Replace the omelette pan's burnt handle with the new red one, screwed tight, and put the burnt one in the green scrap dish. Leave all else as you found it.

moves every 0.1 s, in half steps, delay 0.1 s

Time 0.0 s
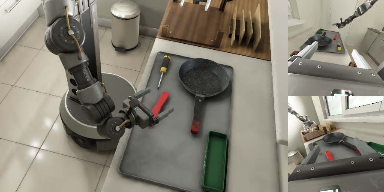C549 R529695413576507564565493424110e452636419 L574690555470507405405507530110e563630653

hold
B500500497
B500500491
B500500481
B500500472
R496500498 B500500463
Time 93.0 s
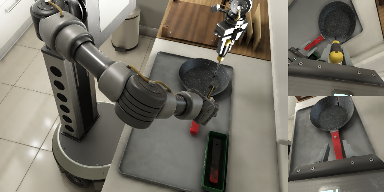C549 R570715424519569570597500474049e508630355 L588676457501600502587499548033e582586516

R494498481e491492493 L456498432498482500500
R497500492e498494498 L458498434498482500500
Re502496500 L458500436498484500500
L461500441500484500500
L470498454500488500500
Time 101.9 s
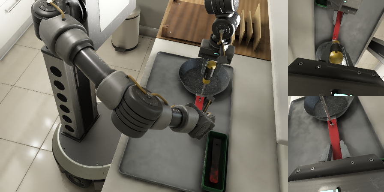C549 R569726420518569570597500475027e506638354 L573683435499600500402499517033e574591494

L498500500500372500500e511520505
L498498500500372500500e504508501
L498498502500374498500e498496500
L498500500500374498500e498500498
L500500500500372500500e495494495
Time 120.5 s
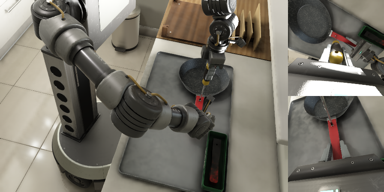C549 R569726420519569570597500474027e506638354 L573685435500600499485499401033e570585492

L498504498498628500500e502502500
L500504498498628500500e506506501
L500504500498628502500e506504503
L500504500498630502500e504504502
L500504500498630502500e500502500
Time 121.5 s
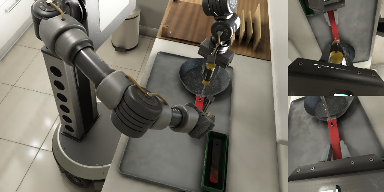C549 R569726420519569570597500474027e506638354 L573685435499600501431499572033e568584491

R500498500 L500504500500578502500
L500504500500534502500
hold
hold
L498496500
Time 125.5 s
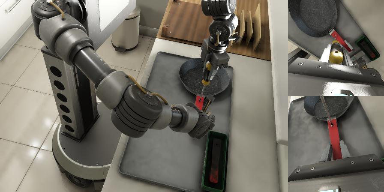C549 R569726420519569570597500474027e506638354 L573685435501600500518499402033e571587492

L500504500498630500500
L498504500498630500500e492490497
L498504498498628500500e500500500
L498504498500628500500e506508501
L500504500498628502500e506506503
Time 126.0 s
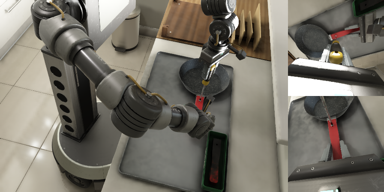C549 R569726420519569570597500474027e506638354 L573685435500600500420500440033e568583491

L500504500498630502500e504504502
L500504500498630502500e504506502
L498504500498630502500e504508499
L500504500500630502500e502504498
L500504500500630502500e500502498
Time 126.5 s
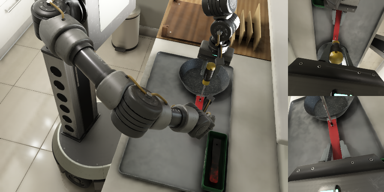C549 R569726420519569570597500474027e506638354 L573686435499600500411499546033e568584491

L498504500500628502500e498502498
L498504500500620502500e502506498
L498504500500580502500
hold
hold
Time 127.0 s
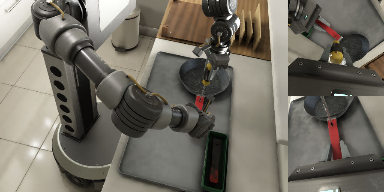C549 R569726420519569570597500474027e506638354 L573686435499600501480499598033e568584490

hold
L498496502
L498490502500494500500
L500490500500452500500
L500494500500406500500
L498498500498378500500
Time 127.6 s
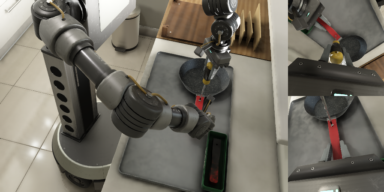C549 R569726420519569570597500474027e506638354 L573684435499600501460499592033e568584491

L500498502500374500500
L498500502500374500500
L498500500500372500500
L498500500500372498500
L500498500500374500500
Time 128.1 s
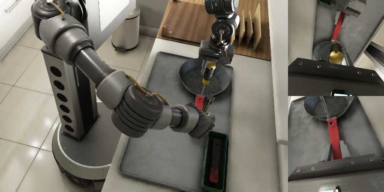C549 R569726420519569570597500474027e506638354 L573684435498600499400498507033e574592494

L498498500500372500500e508518501
L500498500500372500500e502506500
L498500502500372498500e499502496
L498500500500372500500e499502496
L498500500500372500500e497496496
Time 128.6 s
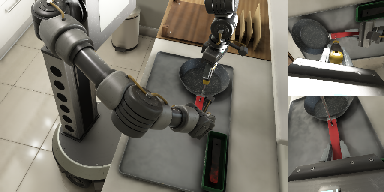C549 R569726420519569570597500474027e506638354 L573684435501600499450499413033e576595495

L500498500500374500500e497498496
L500498500500372500500e495496493
L500500500500372500500e497500496
L500498500500372500500e497498496
L500498502500372500500e497496496
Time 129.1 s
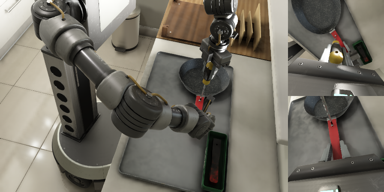C549 R569726420519569570597500474027e506638354 L573684435501600500555499417033e575595494

L500498502500374500500e497498496
L500500502500372500500e496496498
L498500500500374500500
L500500500500382500500
L500506502500422500500
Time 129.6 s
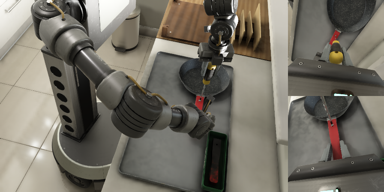C549 R569726420519569570597500474027e506638354 L573684435501600501599499512033e575595493

L500512502500474500500
L498510500500540500500
L498506500500588500500
L498504500500614500500
L500504500500620500500e490474501
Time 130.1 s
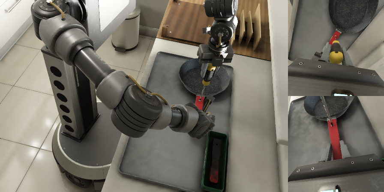C549 R569726420519569570597500474027e506638354 L573686435501600501600499497033e576597493

L500504500500620500500
L500504500500620500500
L498504500500622500500e486472498
L500504500498622500500
L498504500498620500500
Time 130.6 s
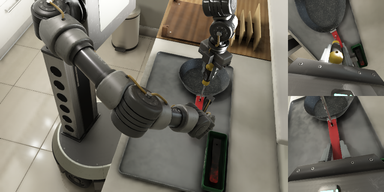C549 R569726420519569570597500474027e506638354 L573686435501600500548500412033e573591492

L498504500498620500500e484476496
L500504500500620500500
L500504500500622500500
L500504500498620500500e492488497
L500504500498622500500e500498502
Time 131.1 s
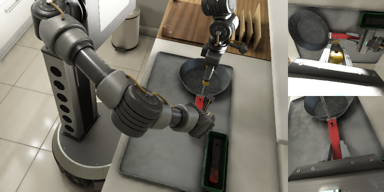C549 R569726420519569570597500474027e506638354 L573686435500600499450500413033e569585491

L500504500498622500500e502502502
L500504500498622502500e504506501
L500504500500622502500e502502500
L498504500500620502500e500502498
L498504500498622500500e500502498
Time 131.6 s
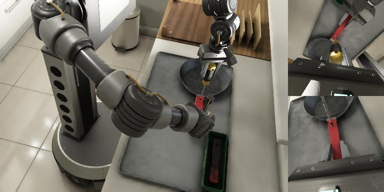C549 R569726420519569570597500474027e506638354 L573686435499600500400499498033e568584491

L498504500500616502500e500502498
L500504500500578502500
L500504500500536502500
hold
hold
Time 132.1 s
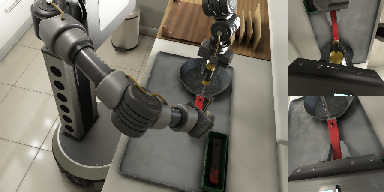C549 R569726420519569570596500474027e506638354 L573686435499600500418499557033e568584490

L498504500500534500500e506508503
L498504500500564500500
L500504500500580502500e500504498
L500504500500576502500e502504500
L500504500500554502500
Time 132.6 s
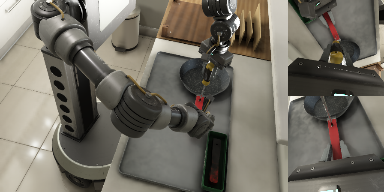C549 R569726420519569570596500473027e506638354 L573686435499600501445499583033e568584490

hold
hold
hold
L498502500500498500500
R502498500502498498528 L498500500500490500500
L498494500500490500500
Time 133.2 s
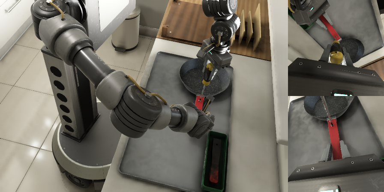C549 R569726420519569570596500474027e506638354 L573686435499600501456499590033e568585490

L498488502
L498476502498498502500
R498498500 L500472502494496501500
R498488498 L502474502485486504500
R497474494502498500500 L499484504477478509500
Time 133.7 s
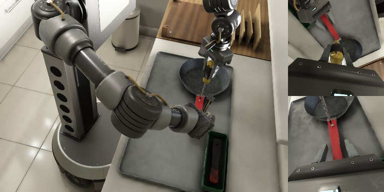C549 R569725420519568570597500474055e505638354 L573682435499600499451500587033e568582493

R499452496508498499500 L499500506462466515500
R502428502517496496500 L499514506451458520500
R506402513529496494500 L501526508444450527500
R509390527539492491500 L501528508443450533500
R511400540541492491500 L501532510442450541500
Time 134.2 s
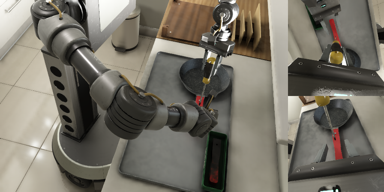C549 R569711420519560578597500476055e501634350 L573683436490593464426517565033e585591518

R512418552539492493500 L501530510444454543500e541634638
R513450558529494496500 L500528512448460542500e521628622
R511476556519496496500 L501524510455468539500
R507496543510500497500 L501518508468478530500
R505504527 L501510504479488520500
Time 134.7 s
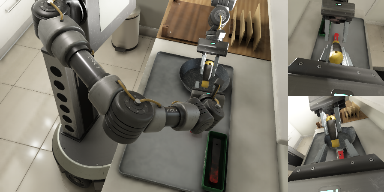C549 R572694432517535592598500482055e501639350 L573690439484562423404506526033e594622549

R500506512 L498504500489494511500
R499502504
hold
hold
hold
hold
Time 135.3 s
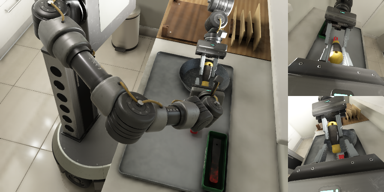C549 R573694436518533593598500481055e502641352 L573691439483553417402499519033e593630555

hold
R500502498
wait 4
R498498500500500500460
R498498500500500500460
R500500500500500500460
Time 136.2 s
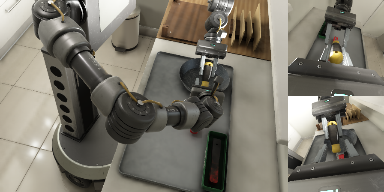C549 R573694435518533593598500481051e502641352 L573691439483553417402499520033e593630555

R500500502500500500460
R500500502500500500471
L498500500
L498500500498500500500
hold
hold
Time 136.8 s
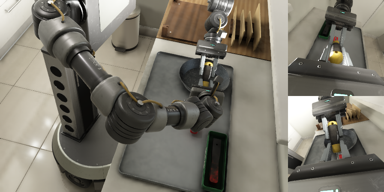C549 R573694436518533593598500481027e502641352 L573691439483553417402500519033e593630555

R500500500502500500500 L498500500500500500527
hold
hold
hold
hold
hold
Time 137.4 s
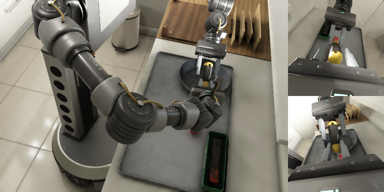C549 R573695435518532593598500481027e502642352 L573691439484553417402500519060e593630555

R500498500 L502498502
L503494510
L503486521
L507476539
R498500504 L511466556
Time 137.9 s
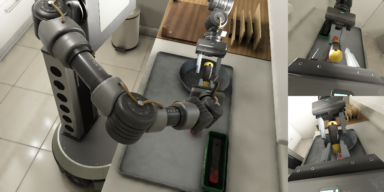C549 R573694435518532593598500481027e502642352 L574690441483553417402500519060e593630557

R490506513496500501500 L515460572
R483512526492500501500 L520460583e473468587
R470522547488502502500e509486505 L525466588e468470591
R457532565483502504500 L531476591e462478590
R445542584477504505500 L535484591e459488588
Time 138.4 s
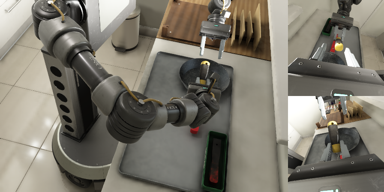C549 R570697440518537591598500481027e503641352 L578681459484552416402500519060e588623577

R438548593473504505500 L537490589e457492581
R433552600471504504500 L536494583
R433550598471504504500 L529496570
R431552600471504506500 L524498551
R433550596471504506500 L516498532
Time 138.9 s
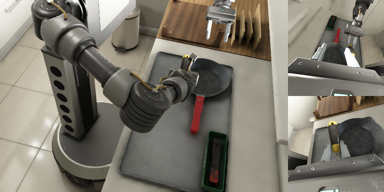C549 R555709464519557580597500477027e512640361 L587678481484552416402500519060e578621596

R441544587475502505500 L508500515
R451536572479502505500
R463526552485502504500e540500568
R476516533490502503500e528496550 L498498498
R488508517
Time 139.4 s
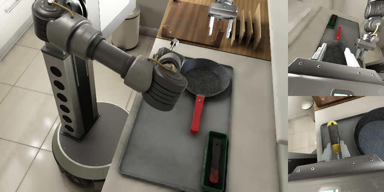C549 R541720484517573566597500475027e525643380 L589678485483552416402500519060e575621599

R493502507498500500500
hold
hold
R500500500
hold
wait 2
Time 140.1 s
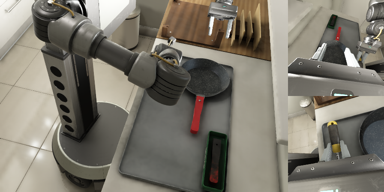C549 R539721487517574564597499475027e527643384 L589678485484553417402500519060e575621599

R500506500
R500516500
R498528500
R500534498
R500532498
R500526500
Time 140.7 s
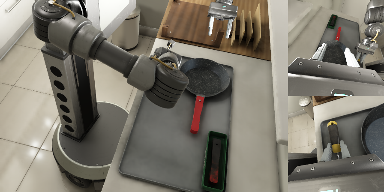C549 R539726487517574564597499475027e526648384 L589678485484553417402500519060e575621599

R500516500
R498508500
hold
R500504500498500500524
hold
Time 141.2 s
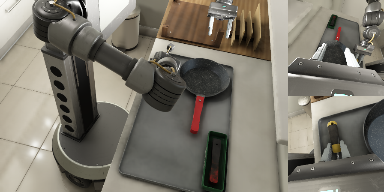C549 R539729487517574565597499475027e525651384 L589678485484553417402500519060e575621599

hold
hold
hold
hold
R498490498
R499478494
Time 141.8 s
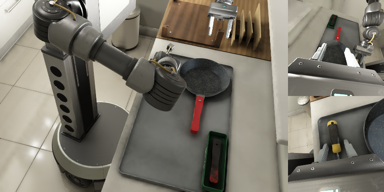C549 R539730487517575564597499475051e526651385 L589678485484553417402500519060e575621599

R497462490
R494448483
R493430477
R492420471e498426471
R492424469e496422471
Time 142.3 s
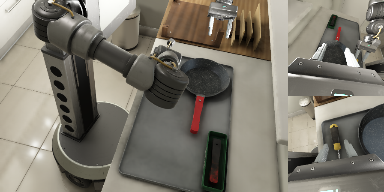C549 R538719484518575564597499475051e526642381 L589678485484553417402500519060e575621599

R493434473
R495450479
R496466485
hold
hold
